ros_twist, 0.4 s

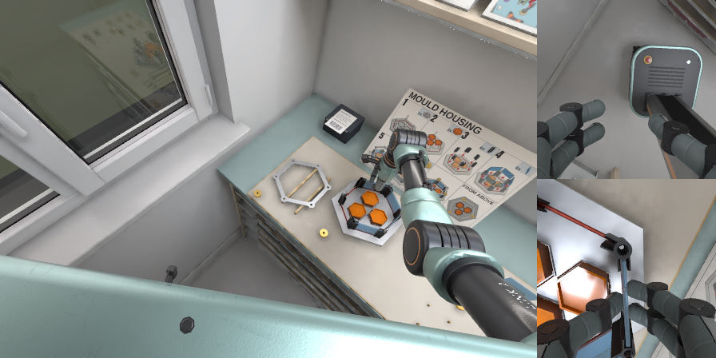R 605 -282 74, 7 -1 -100, 98 -19 7, 0, tips 0 -10 145, 12 7 146, -12 7 146. L 131 241 106, 0 0 -100, 0 -100 0, 38, tips 0 28 146, 12 -27 147, -12 -27 147. Base. Camera 119 10 826, 51 8 -86, 15 -99 0

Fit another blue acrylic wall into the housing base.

right_twist: {linear: {x: 0.000, y: 0.000, z: 0.000}, angular: {x: 0.00, y: 0.00, z: 0.00}}
right_gripper: {position: 0.012}
right_thumb: {thumb_x: 0.000, thumb_y: -0.023, thumb_z: 0.002}
right_index: {index_x: 0.000, index_y: 0.023, index_z: 0.002}
right_middle: {middle_x: 0.000, middle_y: 0.023, middle_z: 0.002}
left_twist: {linear: {x: 0.000, y: 0.000, z: 0.000}, angular: {x: 0.00, y: 0.00, z: 0.00}}
left_gripper: {position: 0.038}
left_thumb: {thumb_x: 0.000, thumb_y: 0.000, thumb_z: 0.000}
left_index: {index_x: 0.000, index_y: 0.000, index_z: 0.000}
left_middle: {middle_x: 0.000, middle_y: 0.000, middle_z: 0.000}
cmd_vel: {linear: {x: 0.000, y: 0.000}, angular: {z: 0.000}}
